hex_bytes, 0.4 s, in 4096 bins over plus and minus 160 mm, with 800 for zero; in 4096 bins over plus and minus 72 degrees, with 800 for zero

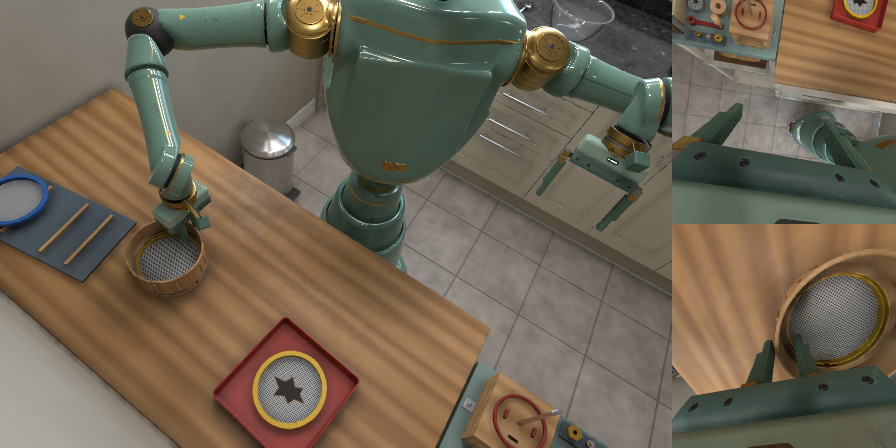R -237 822 500, 0 100 0, -57 0 -82, 27. L 508 569 448, -23 92 -33, -79 1 61, 110. Base. Camera 891, 10 83 55, 99 -12 0

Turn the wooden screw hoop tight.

5BF8B68247F67F93F4C0B800800800800800800000800800800
